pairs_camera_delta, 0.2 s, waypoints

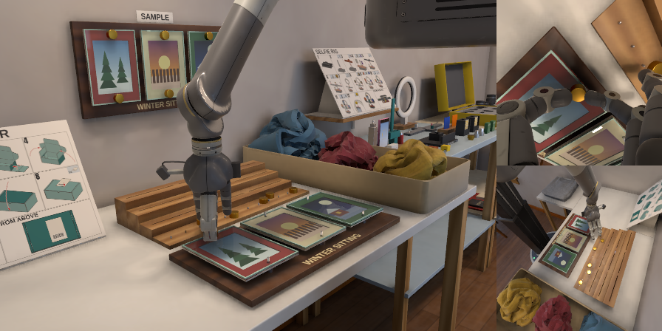R -77 139 885, 3 95 31, -3 -31 95, 16, tips 0 -22 157, 30 95 176, 0 18 159, -30 108 170. Camera 401, -3 -97 -25

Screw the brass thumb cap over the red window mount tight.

position x=+2 y=+3 z=+1 rotation rx=+0.1 ry=+1.9 rz=+0.5 grip=-15 thumb thumb_x=+0 thumb_y=+4 thumb_z=-2 index index_x=+0 index_y=+8 index_z=-4 middle middle_x=+0 middle_y=-9 middle_z=-4 ring ring_x=+0 ring_y=+5 ring_z=-3
